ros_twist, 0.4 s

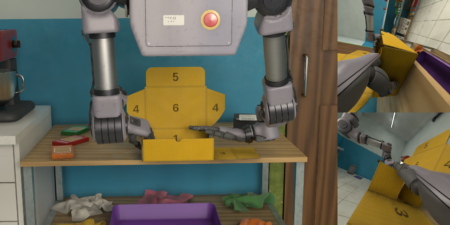R 429 -110 835, -10 68 -72, 17 73 66, 29, tips 55 104 74, 30 143 97, 5 154 102, -20 145 97, -44 122 85. L 454 124 849, 60 -13 -79, 7 99 -11, 2, tips 13 -38 122, 21 -55 125, 5 -55 125, -12 -56 121, -30 -57 110. Base. Camera -1346 89 1309, 98 -3 -18, -3 -100 -1

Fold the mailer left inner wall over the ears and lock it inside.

right_twist: {linear: {x: -0.001, y: 0.001, z: 0.018}, angular: {x: 0.00, y: 0.00, z: 0.00}}
right_gripper: {position: 0.029}
right_thumb: {thumb_x: 0.000, thumb_y: 0.000, thumb_z: 0.000}
right_index: {index_x: 0.000, index_y: 0.000, index_z: 0.000}
right_middle: {middle_x: 0.000, middle_y: 0.000, middle_z: 0.000}
right_ring: {ring_x: 0.000, ring_y: 0.000, ring_z: 0.000}
right_little: {little_x: 0.000, little_y: 0.000, little_z: 0.000}
left_twist: {linear: {x: 0.000, y: -0.002, z: 0.013}, angular: {x: -0.01, y: -0.02, z: 0.00}}
left_gripper: {position: 0.000}
left_thumb: {thumb_x: 0.000, thumb_y: 0.000, thumb_z: 0.000}
left_index: {index_x: 0.000, index_y: 0.000, index_z: 0.000}
left_middle: {middle_x: 0.000, middle_y: 0.000, middle_z: 0.000}
left_ring: {ring_x: 0.000, ring_y: 0.000, ring_z: 0.000}
left_little: {little_x: 0.000, little_y: 0.000, little_z: 0.000}
cmd_vel: {linear: {x: 0.000, y: 0.000}, angular: {z: 0.000}}
